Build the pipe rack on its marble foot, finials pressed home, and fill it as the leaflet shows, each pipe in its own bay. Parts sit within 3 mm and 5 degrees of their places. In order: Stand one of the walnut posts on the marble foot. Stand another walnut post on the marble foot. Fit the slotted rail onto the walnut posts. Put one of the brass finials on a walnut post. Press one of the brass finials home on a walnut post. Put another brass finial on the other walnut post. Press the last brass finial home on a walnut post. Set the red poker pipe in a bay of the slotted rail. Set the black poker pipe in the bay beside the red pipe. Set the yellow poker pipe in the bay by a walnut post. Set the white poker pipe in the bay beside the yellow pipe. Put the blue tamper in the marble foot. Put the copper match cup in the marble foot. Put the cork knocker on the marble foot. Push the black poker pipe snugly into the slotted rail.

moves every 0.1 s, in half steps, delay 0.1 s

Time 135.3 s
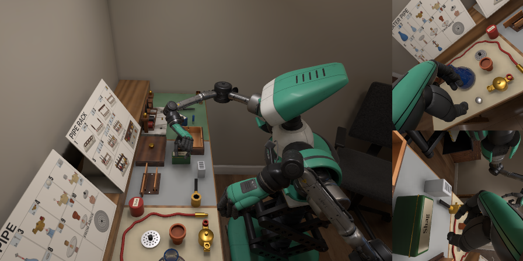C536 R496696462488578438592485464016t515525624i515569625m506543574r490540566l479539560e538661554 L534652365501600500600499505031t515476624i523430625m506430625r490459566l479461559e617654330

R541504387516464492500
R541504387514464493500
R541504390514464493500
R540504393516466495500
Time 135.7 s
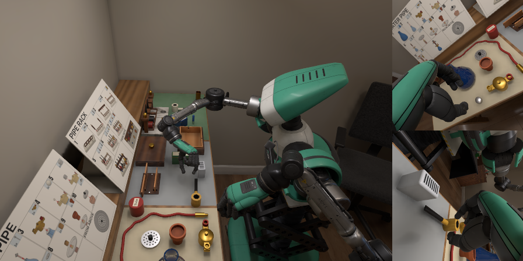C536 R505698438510585448598482489016t515525624i515569625m506543574r490540566l479539560e527660530 L534652365501600500600499505031t515476624i523430625m506430625r490459566l479461559e617654330

R535502408514472496500
R526502433509480496500
R514500462504488499500
hold
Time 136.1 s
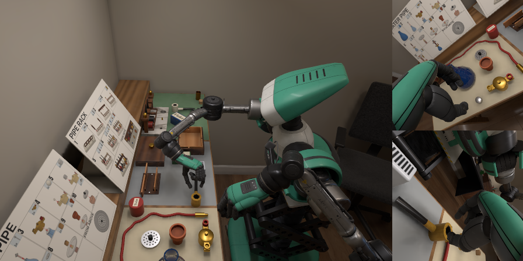C536 R510698426518587455598480501016t515525624i515569625m506543574r490540566l479539560e525659511 L534652365501600500600499505031t515476624i523430625m506430625r490459566l479461559e617654330

hold
hold
hold
R501506502
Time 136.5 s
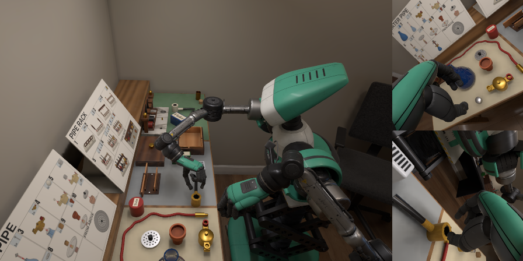C536 R510698426517587455598481501016t515525624i515569625m506543574r490540566l479539560e525659511 L534652365501600500600499505031t515476624i523430625m506430625r490459566l479461559e617654330

R501516504
R499532510
R499544510
R500552507
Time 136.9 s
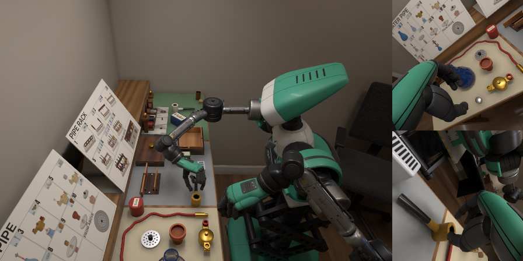C536 R510704427517587454598481501016t515525624i515569625m506543574r490540566l479539560e525661512 L534652365501600500600499505031t515476624i523430625m506430625r490459566l479461559e617654330

R499550503e499516498
R500540500
R500526500
hold
